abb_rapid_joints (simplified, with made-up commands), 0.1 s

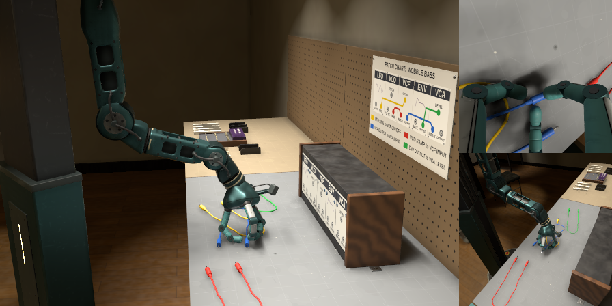R joints 32 -5 78 0 -39 131, 315 -228 6, -18 -45 -87, -97 -8 24, 28, tips 0 -23 136, 19 11 136, -20 11 136. Torso joints 842. Base. Camera -482 -1096 576, 62 73 -27, 76 -65 -2
MoveAbsJ [31.8,-5.0,78.3,0.3,-38.8,131.1], v10, fine, tool0;
g_MoveTo 28.1;
Set_thumb [0.0,-22.5,136.5];
Set_index [18.9,10.9,136.4];
Set_middle [-19.8,11.4,136.1];
Set_torso [841.9];
Set_base [0.0,0.0,0.0];

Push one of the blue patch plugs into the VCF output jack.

MoveAbsJ [32.8,-4.9,77.7,2.4,-38.7,128.5], v100, fine, tool0;
g_MoveTo 23.0;
Set_thumb [0.0,-18.5,136.4];
Set_index [15.9,9.4,136.4];
Set_middle [-16.8,9.9,136.1];
